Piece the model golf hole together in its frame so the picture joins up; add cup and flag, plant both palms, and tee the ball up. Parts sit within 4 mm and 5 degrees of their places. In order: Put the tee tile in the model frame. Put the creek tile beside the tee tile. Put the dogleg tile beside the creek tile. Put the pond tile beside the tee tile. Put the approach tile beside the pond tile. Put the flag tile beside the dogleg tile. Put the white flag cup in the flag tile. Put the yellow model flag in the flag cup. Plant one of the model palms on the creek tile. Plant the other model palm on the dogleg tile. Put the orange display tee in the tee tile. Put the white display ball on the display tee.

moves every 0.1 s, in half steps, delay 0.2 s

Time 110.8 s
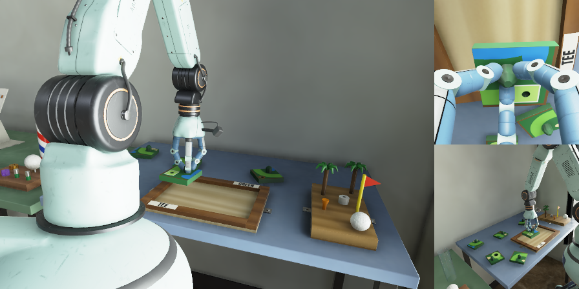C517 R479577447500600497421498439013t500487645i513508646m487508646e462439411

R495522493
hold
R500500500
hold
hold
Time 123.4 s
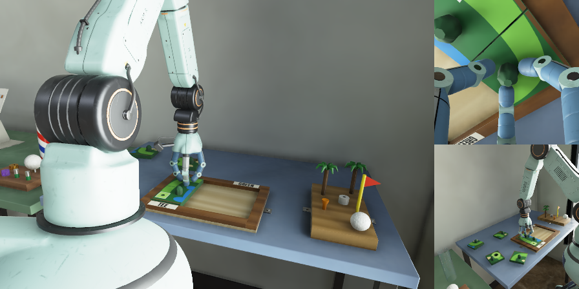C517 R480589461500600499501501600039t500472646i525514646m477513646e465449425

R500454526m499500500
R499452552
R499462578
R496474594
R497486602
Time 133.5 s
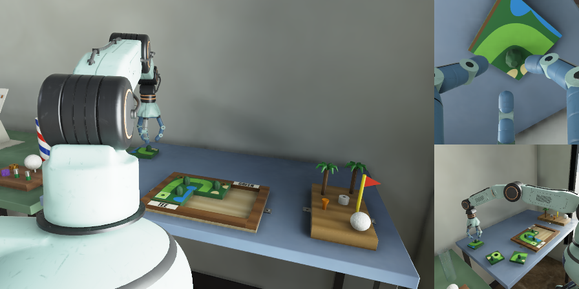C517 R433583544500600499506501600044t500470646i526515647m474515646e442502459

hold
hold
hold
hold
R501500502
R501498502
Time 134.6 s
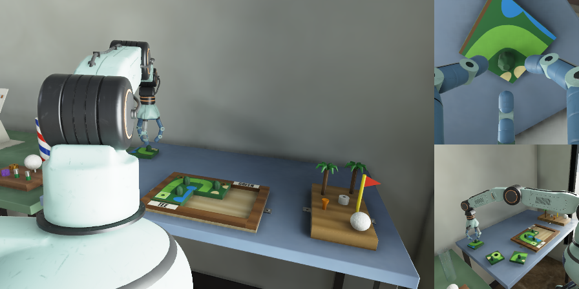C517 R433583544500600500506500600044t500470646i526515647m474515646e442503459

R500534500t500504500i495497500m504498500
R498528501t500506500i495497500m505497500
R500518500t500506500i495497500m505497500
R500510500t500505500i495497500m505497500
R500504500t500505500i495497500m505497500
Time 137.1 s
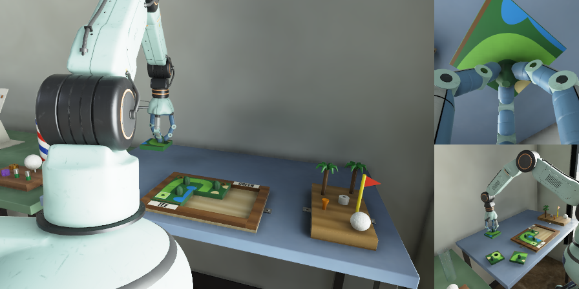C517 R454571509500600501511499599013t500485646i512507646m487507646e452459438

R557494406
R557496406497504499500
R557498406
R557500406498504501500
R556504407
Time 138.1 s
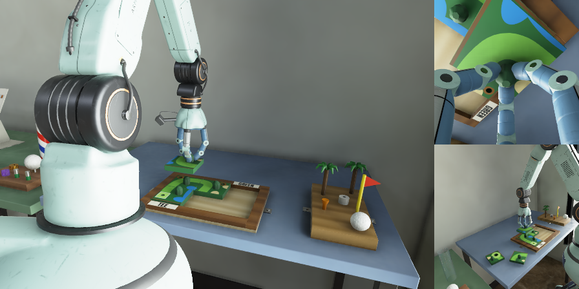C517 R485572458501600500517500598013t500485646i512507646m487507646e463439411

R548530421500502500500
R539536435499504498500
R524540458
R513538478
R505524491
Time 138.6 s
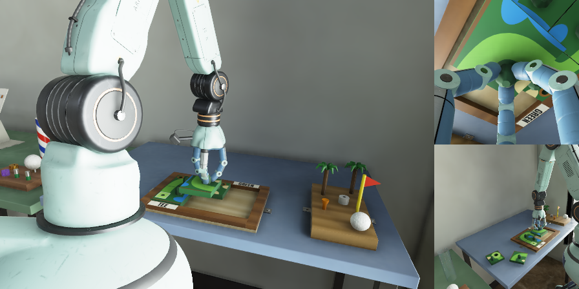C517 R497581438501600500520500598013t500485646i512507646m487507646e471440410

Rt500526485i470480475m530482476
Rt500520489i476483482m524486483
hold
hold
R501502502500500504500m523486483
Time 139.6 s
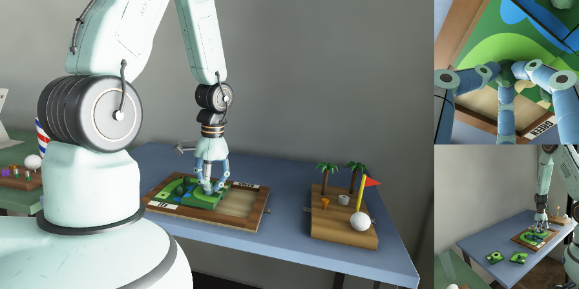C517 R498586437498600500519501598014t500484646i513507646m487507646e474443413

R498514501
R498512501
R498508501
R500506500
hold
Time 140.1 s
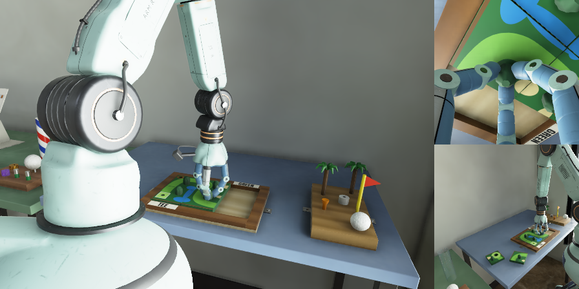C517 R497589438498600500519501598014t500484646i513507646m487507646e476445416

Rt501522487i474483480m525485482
Rt501525486i471481477m528483479
Rt501527483i468480473m530482475
Rt500522487i474483480m525485481
Rt500508497i490494495m509494495
R500500500t500499500i501500500m499500500
Rt500497500i503501500m497501500
Rt500495500i504502500m496502500
Rt500486500i513508500m488507500
R500496500i512507500m489507500
R500480500500498500500t500493500i508505500m492505500
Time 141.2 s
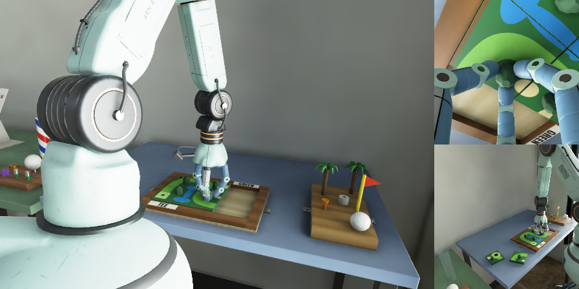C517 R497589437498600500519501598027t500477646i518510647m482510646e476445416

R495464504500494500500
R473458519500486500500
R448458538500478500500
R427466550500472500500
R415476551500472500500
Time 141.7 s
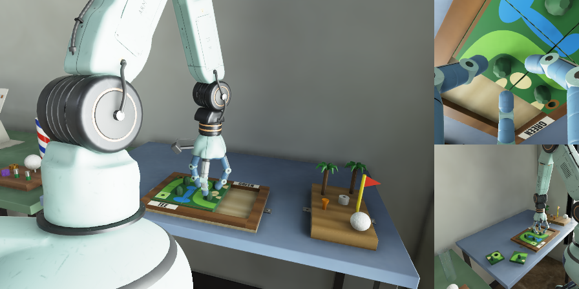C517 R493582440499600500512500599044t500470647i526515647m474515646e469440411

R407484548500472500500
R400488542501470502500
R397492532501470502500
R395496522501472502500
R395500512501472502500
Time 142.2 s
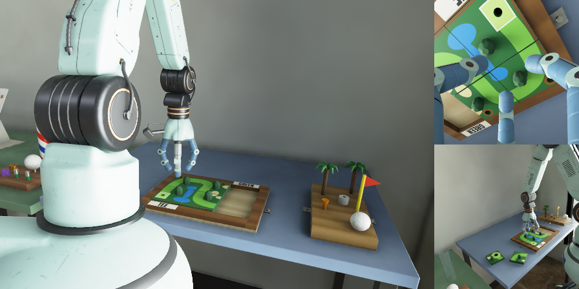C517 R469576453500600499484501599044t500470647i526515647m474515646e456438411

R393504502501472502500
R393506491501472502500
R396510483501472502500
R406516479500470500500
R418522479500472500500
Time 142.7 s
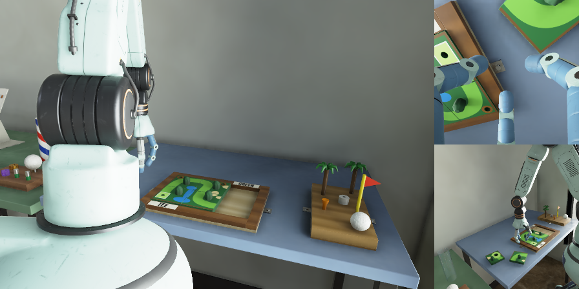C517 R440576454500600500459500591044t500470647i526515647m474515646e445439412

R441528482499480503500
R466530485499488503500
R486520493501494502500
R497508497
hold
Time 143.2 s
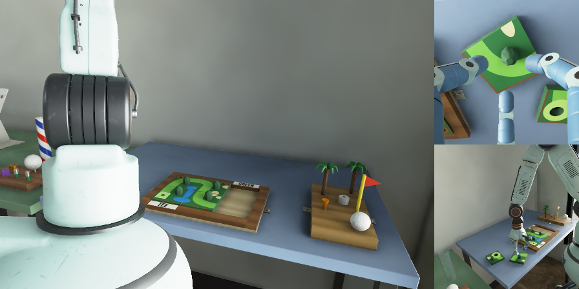C517 R424583449501600500442500582044t500470647i526515647m474515646e438442416

R500500500
R500502500t500505500i495497500m504498500
R498514501
R498528501t500505500m504498500
R500532500t500505500i495497500m504498500
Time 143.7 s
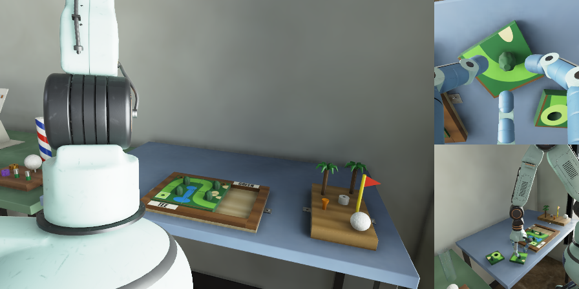C517 R423584449500600500442500582038t500474647i523513647m476514646e438443417

R500528500t500505500i495497500m504498500
R500518500500498500500t500505500i495497500m504498500
R500510500t500505500i495497500m504498500
R500504500500500500500t500505500i495497500m504498500
Rt500505500i495497500m504498500
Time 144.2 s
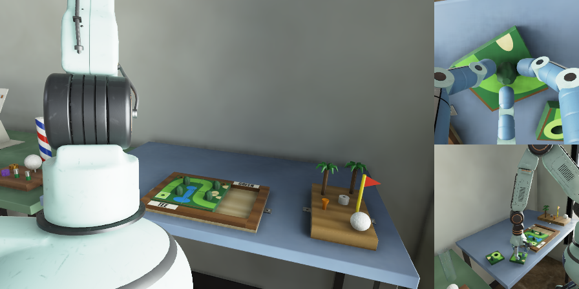C517 R423591449500600500442500581024t500481647i517509647m481511646e436447423

Rt500503500i495497500m504498500
Rt500499500i499500499m504498500
Rt500506497i492495496m506497497
Rt500517491i479488486m519489488
Rt500523487i472484480m525485482
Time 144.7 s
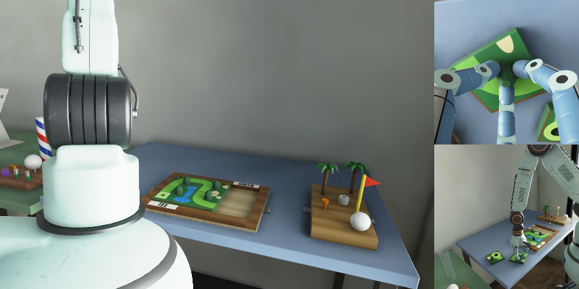C517 R423591449500600500442500581017t500483647i514508647m485509647e436447423

Rt500521488m524486483
R502496499t500520489i474485481
R504482500500506500500
R510468503500514500500
R523464508500524500500
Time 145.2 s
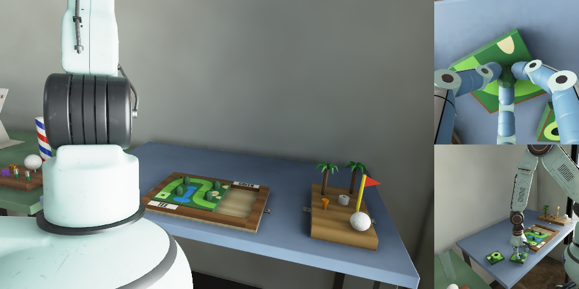C517 R424588449500600500445500583014t500486646i512507646m486508646e437446421

R537466513500534500500
R552470516500538500500t500523487i472483478m527484480
R561474519500538500500t500525485i469481475m530483477
R567480517500538500500t500527483i466480471m533481473
R568484514499538498500
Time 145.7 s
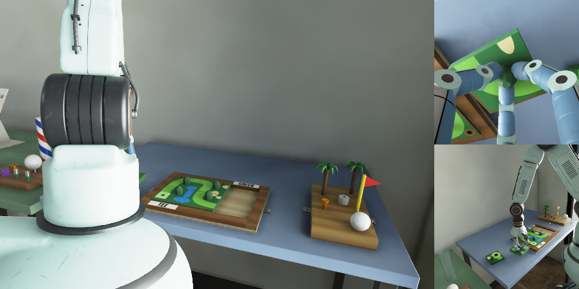C517 R435581453499600500470500596014t500486646i512507646m486508646e444440415

R570484513499538498500
R571486511500536500500
R573490505500536500500
R572492502499538498500
R570492498501538497500
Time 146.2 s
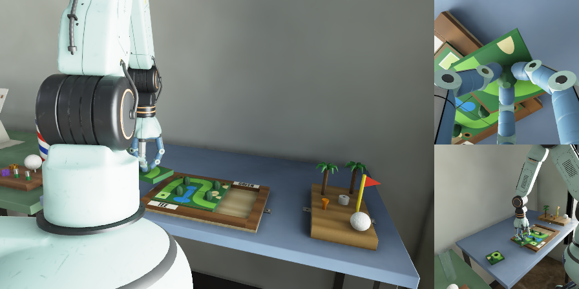C517 R454577456499600500506500600013t500486646i512507646m486508646e452439413

R571492495501538497500
R574494490499538498500
R572496486500536500500
R569496485500536500500
R568498482499538498500
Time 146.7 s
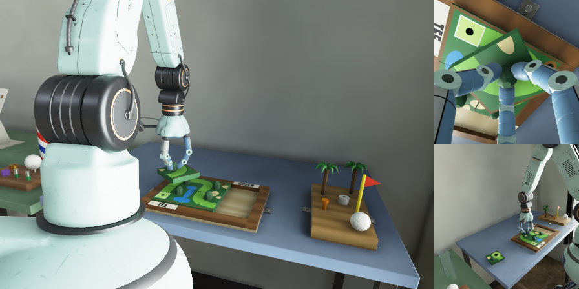C517 R476575453499600500543500590013t500486646i512507646m486508646e459438411

R568498477499538498500
R569500473499538498500
R565500470499536498500
R564502466499536498500
R563504464500538500500
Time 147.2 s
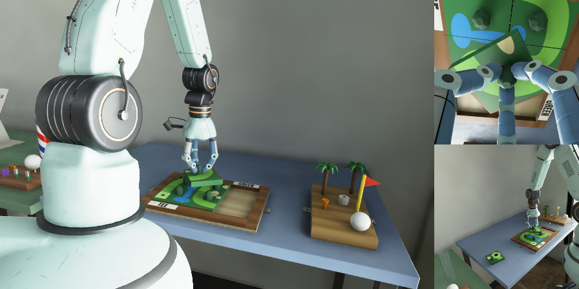C517 R494575446499600500572500569013t500486646i512507646m486508646e467439409

R562506460500538500500
R557506460499538498500
R553508460499538498500
R544514465499538498500
R535522473497536499500
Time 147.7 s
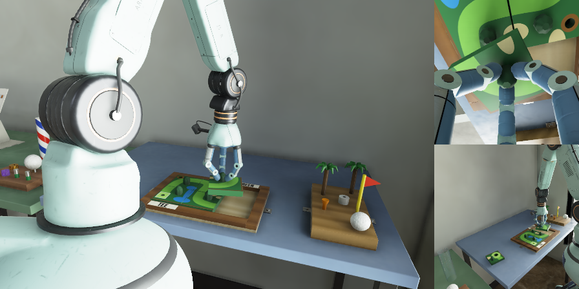C517 R509576437499600501591501542013t500486646i512507646m486508646e475440407

R519532484498526501500
R506536493500518500500t500525485i469481475m531482475
R500524500499510498500t500519489i476484482m524485482
hold
hold
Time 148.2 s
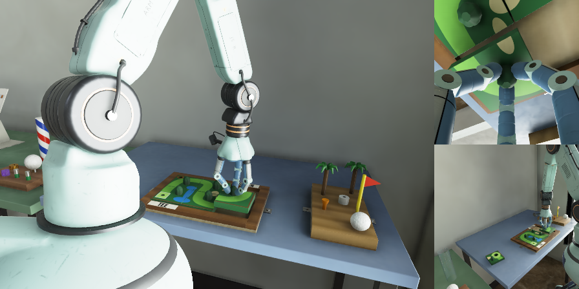C517 R514584433499600500598501521014t500486646i512507646m486508646e481444410

hold
hold
R500502500500498500500
R497506499503496501500
R497508499
R500510500
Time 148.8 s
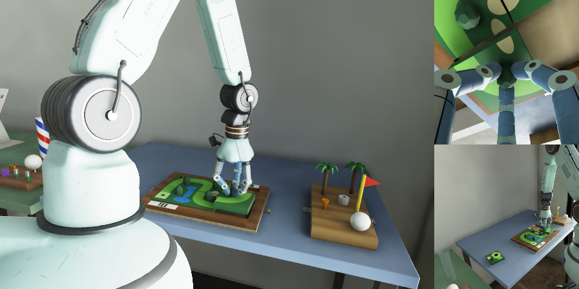C517 R514584433499600500598501522014t500485646i512507646m486508646e482444411

R500514500
R500514500
R499514498
R501512497
R500508500
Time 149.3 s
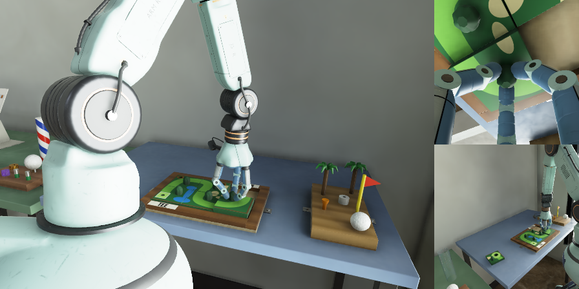C517 R513588433499600501597501522014t500485646i512507646m486508646e484446413

R500506500
hold
Rt500521488i474484480m526485481
R500502500t500524486i471482477m529483478
Rt500526484i468481473m531482474
Rt500521488i473484480m526485481
Rt500507497i490494495m510494495
R500500500t500499500i501500500m499500500
Rt500497500i503502500m497502500
Rt500495500i504502500m496502500
Rt500486500i513508499m488507500
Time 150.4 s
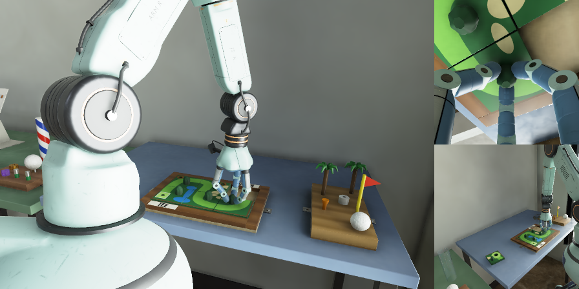C517 R513589433499600501597501522017t500484646i514507647m485509646e485447413

R500496500i512507500
R500480500t500492500i508505500m493504501
R496464501
R480452510
R461448520
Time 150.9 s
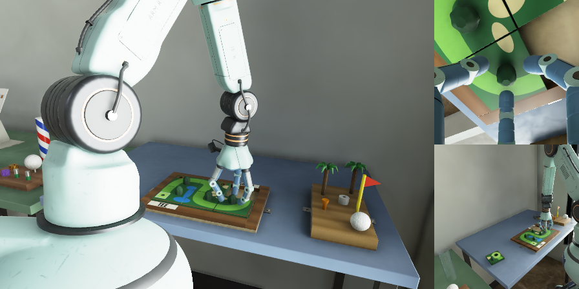C517 R513586433499600501597501522044t500470646i526515647m474515646e482444411

R435460532
R415476540
R406486546498500501500
R404490547
R404492547
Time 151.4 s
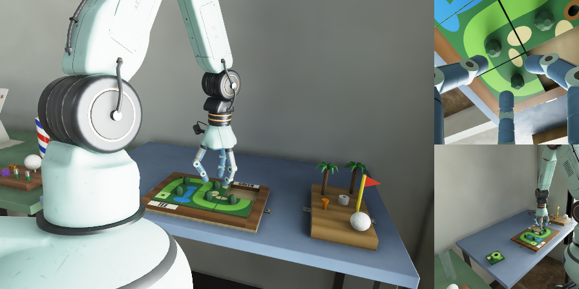C517 R497576440500600501597500522044t500470646i526515647m474515647e468438407

R404494547
R404496547
R404498547501502502500
R405500548
R403502547
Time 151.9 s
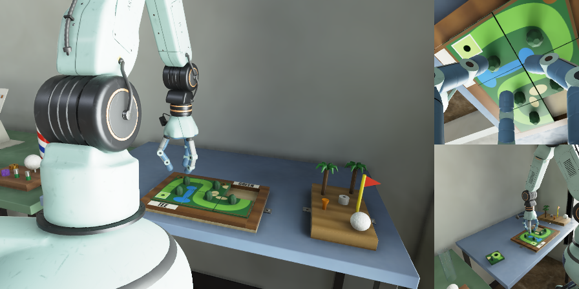C517 R471574453500600500598500522044t500470646i526515647m474515647e457438410

R404502547
R404502547
R404504547
R405506548
R405506548
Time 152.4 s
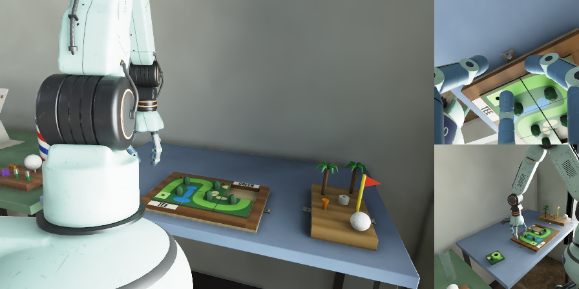C517 R443574467500600500598500521044t500470646i526515647m474515647e447441417

R404508547500502500500
R406510546
R406514546
R415516540
R426520536
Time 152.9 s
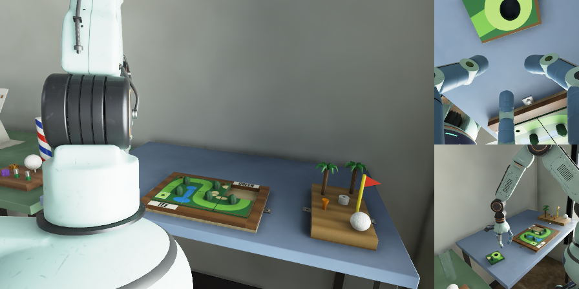C517 R419576478501600500598499520044t500470646i526515647m474515647e436449426

R448526525
R470530516
R488520507
hold
hold
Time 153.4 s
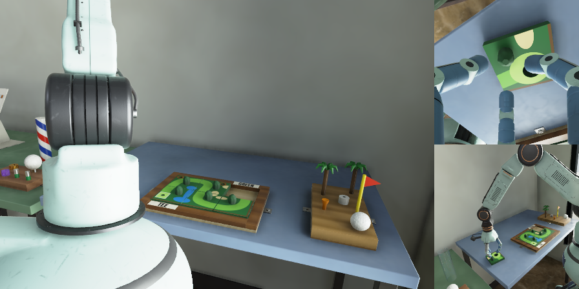C517 R404583486501600500598499521044t500470646i526515647m474515647e429457432

hold
R500500500
hold
R500508500t500505500i496498500m505497500
R500522500500502500500
R500530500i496498500m505497500
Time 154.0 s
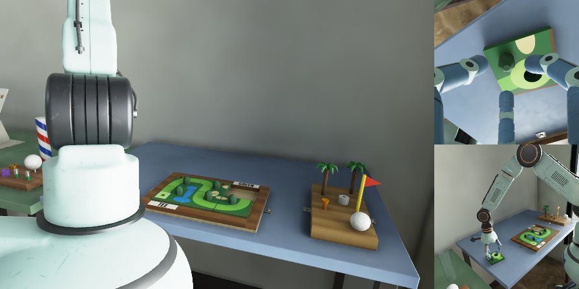C517 R404583486500600500598500520044t500470646i526515647m474515647e428457432

R500530500t500504500i496498500m505497500
R500522500t500504500i496498500m505497500
R500514500t500504500i496498500m505497500
R500506500t500504500i496497500m505497500
Rt500504500i496497500m505497500
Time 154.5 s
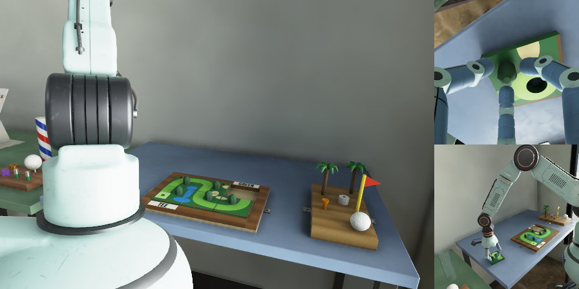C517 R404590486500600500598500520027t500478646i519511647m482510647e427461436

Rt500504500i496497500m505497500
Rt500504500i495498500m506497499
Rt500505500i499500500m501499499
Rt500505497i492496495m509495495
Rt500516491i478488486m522487485
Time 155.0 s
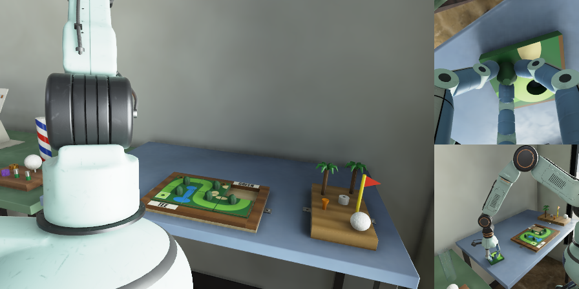C517 R404591486500600500598500520017t500484647i516509647m486508647e427461436

Rt500524484i468481474m533481473
Rt500526483i466481472m534481470
R500490500m534481471
R502474499i467481473
R515458494500498500500
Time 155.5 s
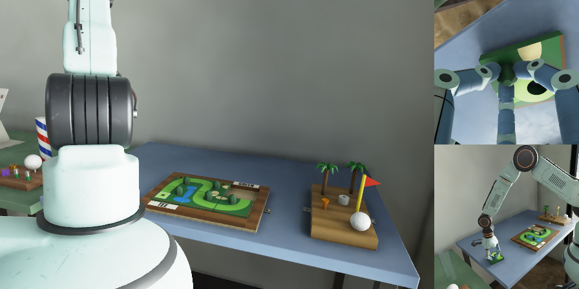C517 R404590486500600500598500520013t500485645i514508646m488506646e427460435

R538446487500496500500
R561444480500496500500
R580452473498494501500
R591462468
R595470469500496500500
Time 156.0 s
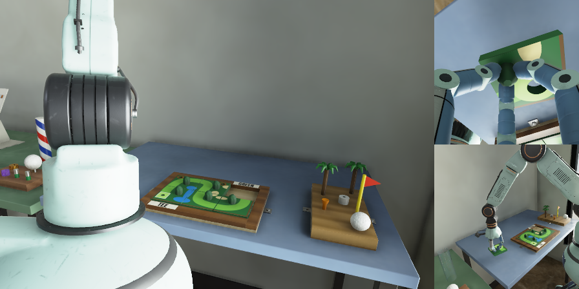C517 R416577481499600500597500523013t500485645i514508646m488507646e436450427

R595478469499494498500
R596482466499494498500
R596486466
R599488467499496498500
R599492467499496498500
